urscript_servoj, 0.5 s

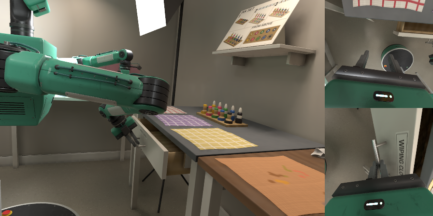R joints 84 17 -110 120 38 -87 22, 506 -2 701, 61 0 -79, 79 0 61, 10. L joints 100 69 -84 113 99 -102 39, 500 376 919, 0 0 -100, -10 -99 0, 59. Torso joints 458. Base. Camera 281 -927 1040, 35 92 -17, 94 -34 8
servoj([1.4720, 0.2975, -1.9183, 2.0947, 0.6603, -1.5240, 0.3927]) # right
rq_move(232) # right
servoj([1.7422, 1.2067, -1.4667, 1.9745, 1.7346, -1.7851, 0.6843]) # left
rq_move(118) # left
set_torso([0.458])
set_base([0.000, 0.000, 0.0000])

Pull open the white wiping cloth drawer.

servoj([1.4627, 0.2930, -1.9167, 2.1238, 0.6563, -1.5508, 0.4193]) # right
rq_move(242) # right
set_base([0.000, 0.000, -0.0001])
